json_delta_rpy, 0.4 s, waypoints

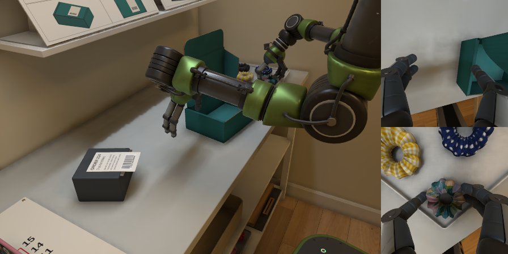R 575 -357 799, 21 -12 -97, -45 -89 1, 63, tips 0 -40 142, 12 38 143, -12 42 142. L 524 215 874, 27 -19 -94, 3 -98 20, 105, tips 0 62 145, 12 -60 147, -12 -60 147. Base. Camera -5 747 1289, 59 -62 -51, -74 -67 -4

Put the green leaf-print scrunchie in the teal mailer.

{"right": {"position": {"x": 0.3, "y": 0.2, "z": -3.3}, "rotation": {"roll": 0.2, "pitch": -0.4, "yaw": 0.2}, "grip": 0.36, "thumb": {"thumb_x": 0.0, "thumb_y": 10.4, "thumb_z": -2.6}, "index": {"index_x": 0.0, "index_y": -5.8, "index_z": -2.3}, "middle": {"middle_x": 0.0, "middle_y": -9.6, "middle_z": -1.1}}, "left": {"position": {"x": 0.8, "y": -0.8, "z": -0.3}, "rotation": {"roll": 0.1, "pitch": 0.4, "yaw": 0.2}, "thumb": {"thumb_x": 0.0, "thumb_y": -0.6, "thumb_z": -0.1}, "index": {"index_x": 0.0, "index_y": -0.4, "index_z": -0.1}, "middle": {"middle_x": 0.0, "middle_y": -0.4, "middle_z": -0.1}}, "base": {"forward": 0.1, "left": -0.3, "turn_left": 0.0}}
